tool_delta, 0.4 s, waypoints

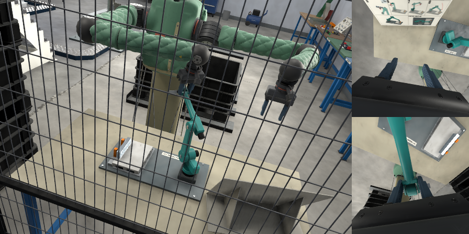R 136 556 1095, -10 97 22, -90 1 -43, 38. L 504 526 944, -1 100 0, -96 -1 27, 66. Base. Camera 929, 9 54 84, 99 -17 0

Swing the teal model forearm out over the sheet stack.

R518585493487500451490 L501500500 B500500500
